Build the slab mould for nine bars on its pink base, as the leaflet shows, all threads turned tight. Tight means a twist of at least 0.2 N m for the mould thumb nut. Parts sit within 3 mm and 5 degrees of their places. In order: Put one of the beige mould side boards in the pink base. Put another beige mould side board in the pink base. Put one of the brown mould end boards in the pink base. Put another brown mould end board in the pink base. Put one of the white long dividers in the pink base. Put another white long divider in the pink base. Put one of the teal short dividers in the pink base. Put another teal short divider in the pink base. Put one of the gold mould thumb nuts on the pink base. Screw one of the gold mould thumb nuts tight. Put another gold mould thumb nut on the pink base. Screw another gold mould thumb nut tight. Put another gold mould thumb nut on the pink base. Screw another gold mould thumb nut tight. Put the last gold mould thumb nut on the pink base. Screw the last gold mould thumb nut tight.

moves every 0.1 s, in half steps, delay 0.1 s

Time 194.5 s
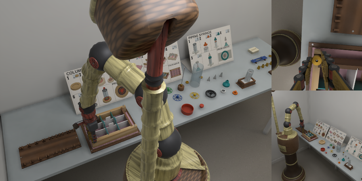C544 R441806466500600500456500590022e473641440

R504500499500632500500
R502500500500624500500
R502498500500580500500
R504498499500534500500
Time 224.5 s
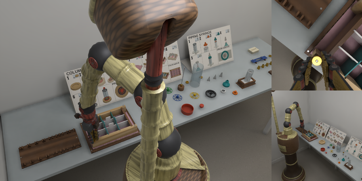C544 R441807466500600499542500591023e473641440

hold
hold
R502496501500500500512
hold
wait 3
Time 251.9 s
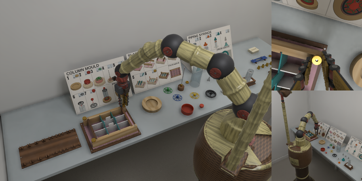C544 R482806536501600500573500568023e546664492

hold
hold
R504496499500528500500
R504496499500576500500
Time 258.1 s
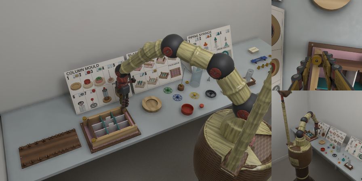C544 R482806536500600500567500425030e546664492

R504496499500370500500
R504496499500372500500
R502496500500370502500
R502496500500370502500
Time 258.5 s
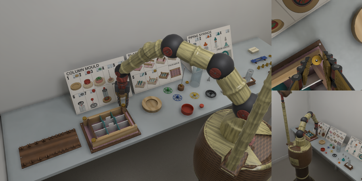C544 R482806536501600500600499506030e546665492

R504496499500380500500
R504496499500422500500
R504498499500466500500
hold
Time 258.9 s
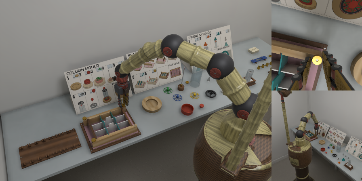C544 R482806536501600500573500568030e546665492

hold
R502496501500502500482
hold
hold
R504496499
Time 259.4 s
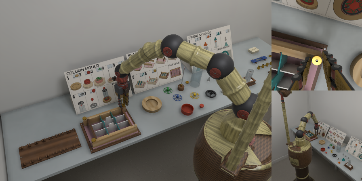C544 R482806536501600500573500568030e546665492

hold
hold
hold
hold
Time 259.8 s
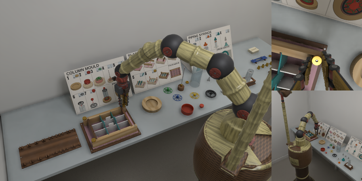C544 R482806536501600500573500568023e546665492

R504496499500508500500
R504496499500550500500
R504496499500596500500
R504496501500624500500
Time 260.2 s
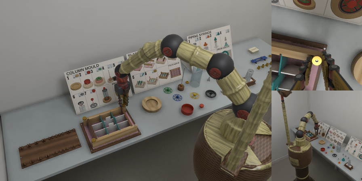C544 R482806536501600500581500559022e546665492

R504496501500628500500
R504496501500630500500
R504496501500630500500
R504496501500630500500
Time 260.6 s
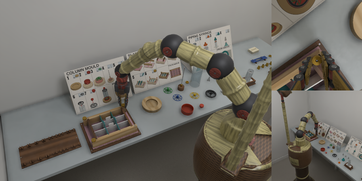C544 R482806536501600500597499476022e546665492

R504496501500628500500
R504496499500628500500
R504496499500630500500
R504496499500630500500
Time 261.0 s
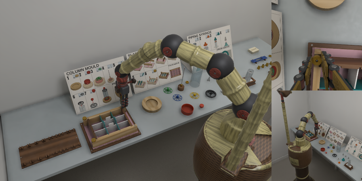C544 R482806536501600500542500409022e546665492

R504496499500630500500
R504496499500630500500
R506496499500630500500
R506496499500628500500
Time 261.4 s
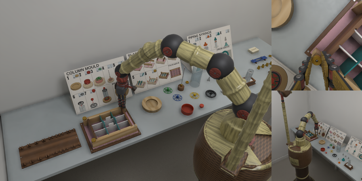C544 R482806536500600500455500411022e546665492

R504496499500628500500
R504496499500630500500
R504496499500630500500
R504496499500630500500
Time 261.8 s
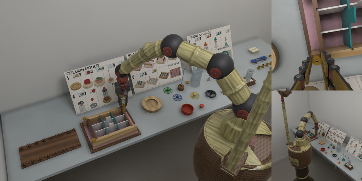C544 R482806536500600500402500480022e546664492

R504496499500630500500
R504496499500630500500
R504496499500628500500
R504496499500628500500
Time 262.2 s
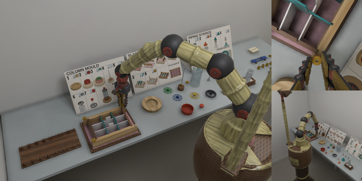C544 R482806536501600500423500564022e546665492

R504496499500630500500
R504496499500630500500
R504496499500622500500
R504496499500580500500
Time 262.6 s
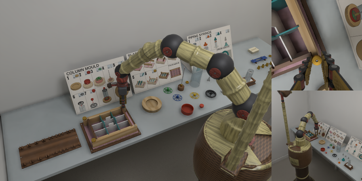C544 R482806536501600500513500599022e546665492

hold
R504496499500506500500
hold
hold
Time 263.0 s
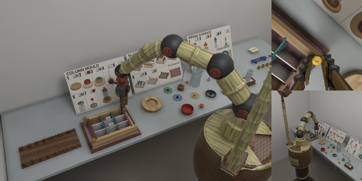C544 R482806536501600500537500593022e546665492

R504496499500498500510
R504496499500498500507
hold
hold
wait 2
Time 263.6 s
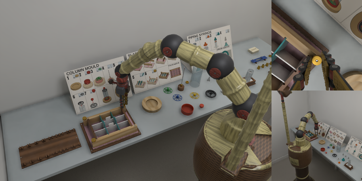C544 R482807536501600500537500593026e546665492

hold
hold
R502496501500474502500
R502496501500426502500
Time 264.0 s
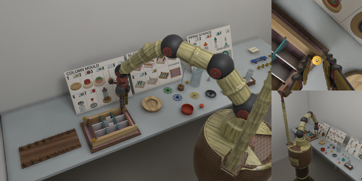C544 R482806536501600500536500593029e546665492

R504496499500388500500
R504496499500372500500
R504496499500370500500
R504496501500370500500
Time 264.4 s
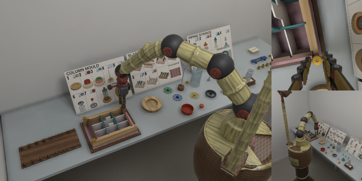C544 R482806536500600500462500592029e546665492

R504496501500372500500
R502496501500372500500
R502496501500370500500
R504496499500370500500
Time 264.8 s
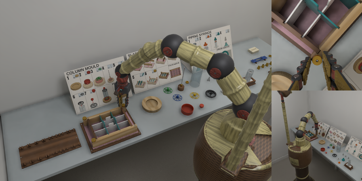C544 R482806536500600500404500528029e546665492

R504496499500370500500
R504496501500372500500
R502496501500372500500
R502496501500370500500
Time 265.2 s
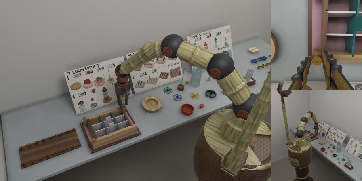C544 R482806536501600500418500442029e546665492

R502496500500370500500
R502496500500370500500
R502496500500372500500
R502496501500370502500
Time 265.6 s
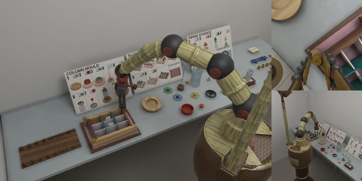C544 R482806536501600500495500400029e546665492

R504496499500370502500
R504496499500370500500
R502496500500372500500
R502498500500372500500
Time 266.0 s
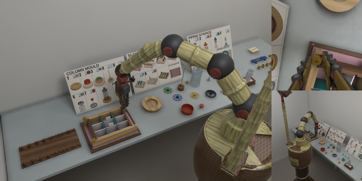C544 R482806536500600500575499434029e546665492

R504498499500372500500
R504496499500370502500
R504496499500370502500
R504496499500370502500
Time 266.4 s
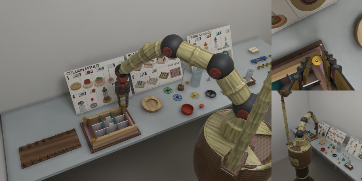C544 R482806536500600499599500517029e546665492

R504496499500398500500
R502496501500446500500
R502496501500484500500
hold
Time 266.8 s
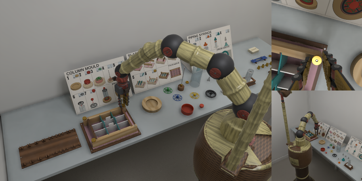C544 R482806536500600500573500568029e546665492

hold
R504496499500500500482
hold
hold
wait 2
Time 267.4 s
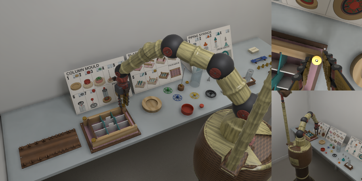C544 R482806536501600500573500568028e546665492

hold
hold
hold
hold
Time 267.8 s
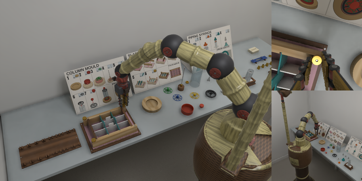C544 R482806536501600500573500568023e546665492

hold
R502496501500526502500
R502496501500574500500
R502496501500614500500
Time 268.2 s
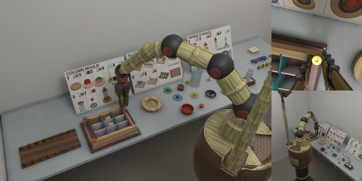C544 R482806536500600500581500559022e546665492

R502496501500628500500
R504496501500630500500
R504496501500628500500
R504496501500628500500
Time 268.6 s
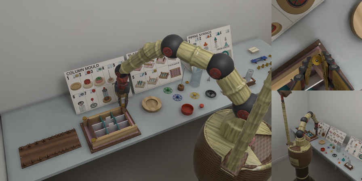C544 R482806536500600500597500476022e546665492

R504496501500630500500
R504496501500630500500
R504496501500630500500
R506496501500630500500
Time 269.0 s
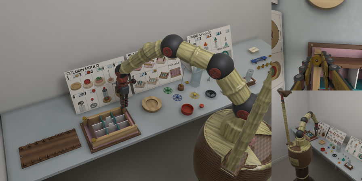C544 R482807536500600500542500409022e546665492

R506496501500630500500
R506496501500628500500
R506496499500628500500
R506496499500630500500
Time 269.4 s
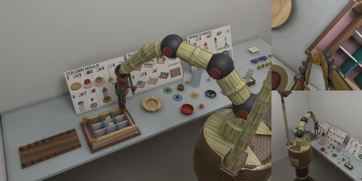C544 R482807536500600500455500411022e546665492

R506496499498630500500
R506496499498630500500
R506496499500630500500
R506496499500630500500
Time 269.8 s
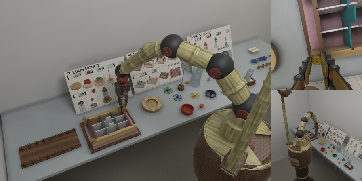C544 R482807536500600500402500480022e546665492

R503496497500628500500
R503496497498628500500
R503496497498630500500
R504496499500630500500
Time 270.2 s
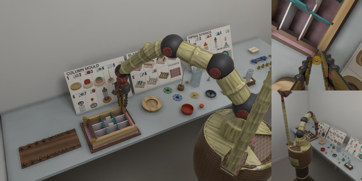C544 R482807536500600500423501564022e546665492

R504496499500630500500
R502496500500628500500
R502496500500630500500
R502496500500602500500
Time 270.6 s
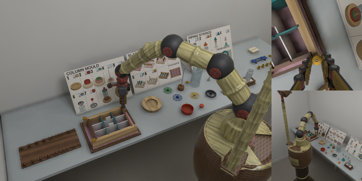C544 R482807536501600500513500599022e546665492

R502496500500556500500
hold
hold
hold
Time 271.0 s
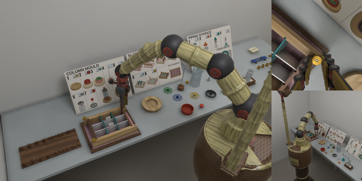C544 R482807536501600500537500593022e546665492

R502496500500500500510
R502496500500500500507
hold
hold
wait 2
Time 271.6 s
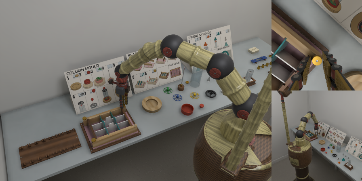C544 R482807536501600500537500593029e546665492

R506496501500472502500
R504496501500426502500
R504496501500388500500
R502496500500374500500
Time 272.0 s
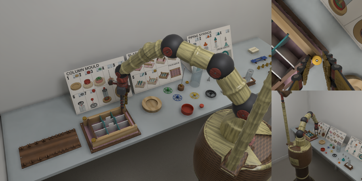C544 R482807536500600500506500600029e546665492

R504496499500370500500
R504496499500370500500
R504496501500370500500
R504496501500372500500
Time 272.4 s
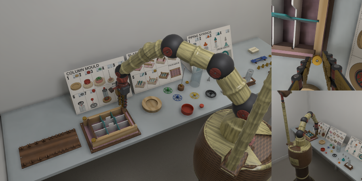C544 R482807536500600500434500575029e546665492

R504496501500372500500
R504496501500372500500
R502496500500372500500
R502496500500372500500
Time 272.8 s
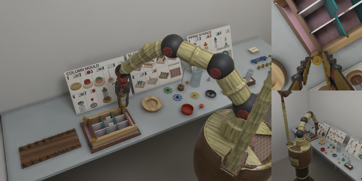C544 R482807536500600500400500495029e546665492

R502496500500370500500
R504498501500370500500
R502496501500372500500
R502496501500372500500
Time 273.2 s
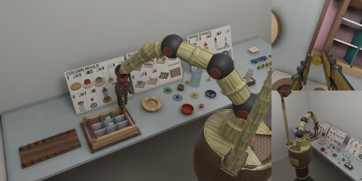C544 R482807536501600500441500419029e546665492

R502496500500372500500
R504498499500372500500
R504496499500398502500
R502496500500444502500
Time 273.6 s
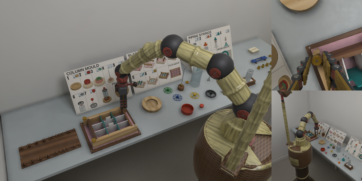C544 R482807536501600500536499407029e546665492

hold
hold
hold
R504496501500500500482
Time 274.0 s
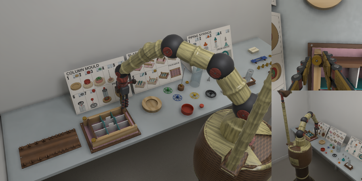C544 R482807536500600500549500413029e546665492

hold
hold
hold
hold
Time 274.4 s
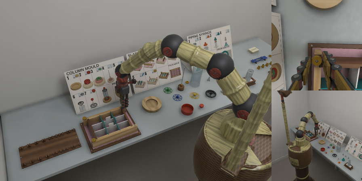C544 R482807536500600500549500413028e546665492

hold
hold
hold
hold
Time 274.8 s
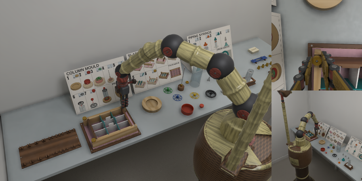C544 R482807536500600500549500413023e546665492

hold
R502496500500528500500
R502496500500576500500
R504496499500612500500
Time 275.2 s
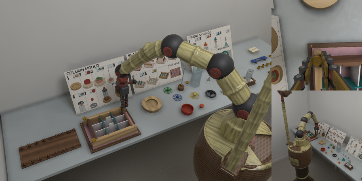C544 R482807536500600500538500407022e546665492

R504496499500626500500
R504496499500628500500
R504496499500630500500
R504496501500630500500
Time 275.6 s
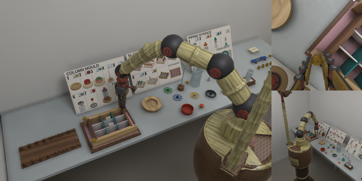C544 R482807536501600500444500417022e546665492

R504496501500630500500
R504496501500628500500
R504496501500628500500
R504496501500628500500
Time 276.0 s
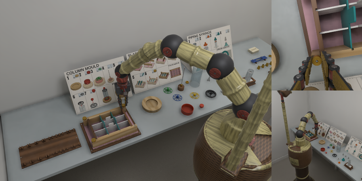C544 R482807536501600500402501480022e546665492

R504496501500630500500
R504496501500630500500
R504496501500632500500
R505496503500632500500
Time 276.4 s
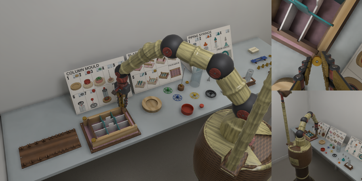C544 R482807536501600500423501563023e546665492

R504496499500630500500
R506496501502632500500
R504496499500632500500
R504496501500606500500
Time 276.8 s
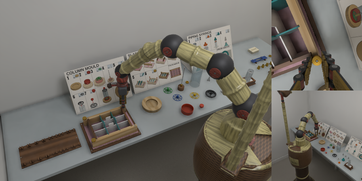C544 R481807536500600500501500600023e546665492

R504496499500558500500
hold
hold
hold
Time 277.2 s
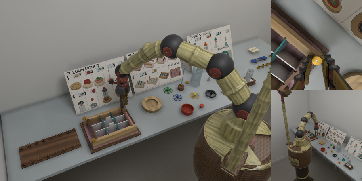C544 R482807536500600500536500593022e546665492

R504496499500502500512
hold
hold
hold
hold
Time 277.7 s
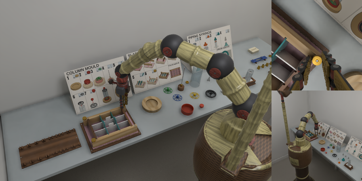C544 R482807536500600500537500593034e546665492

hold
hold
hold
R504472501
R510448506
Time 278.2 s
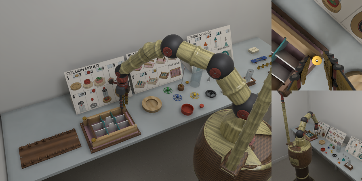C544 R482807536500600500537500593034e546665492

R535438527501496498500
R569452550501494494500
R595472574498492492500
R605488588498490490500
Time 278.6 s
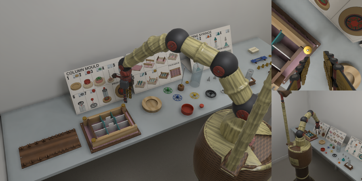C544 R490797543503600500534499594034e551658493

R611500589497488488500
R609498587500488490500
R611496587500488490500
R611496587499488488500
